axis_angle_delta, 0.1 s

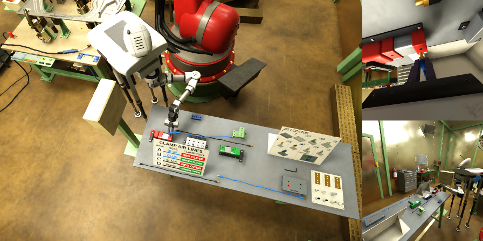R 639 -185 95, 38 -59 -71, 84 55 -1, 14. Base. Camera 1109 -469 1615, -30 26 -92, 69 73 -2

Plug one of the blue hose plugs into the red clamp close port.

position: 0.2 0.0 -0.9; gripper: 0.0
